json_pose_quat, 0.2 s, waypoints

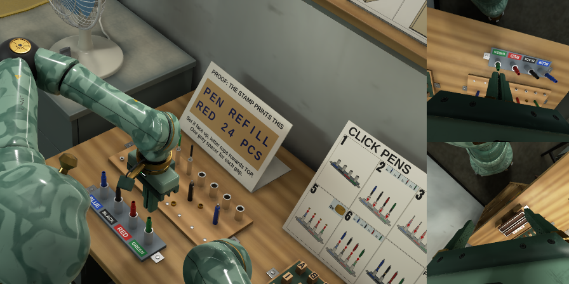R 349 6 243, 0 0 -100, 0 100 0, 110. L 325 403 139, -1 1 -100, -50 87 1, 4. Base. Camera 166 -478 1159, 22 70 -68, 97 -21 10
{"right": {"position": [0.349, 0.006, 0.243], "rotation": [0.000, 0.000, 1.000, 0.000], "gripper": 0.110}, "left": {"position": [0.325, 0.403, 0.139], "rotation": [0.004, 0.259, -0.966, -0.005], "gripper": 0.004}, "base": [0.000, 0.000, 0.000]}

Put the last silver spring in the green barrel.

{"right": {"position": [0.349, 0.007, 0.243]}, "left": {"position": [0.325, 0.402, 0.134], "rotation": [0.006, 0.256, -0.967, -0.003], "gripper": 0.000}}
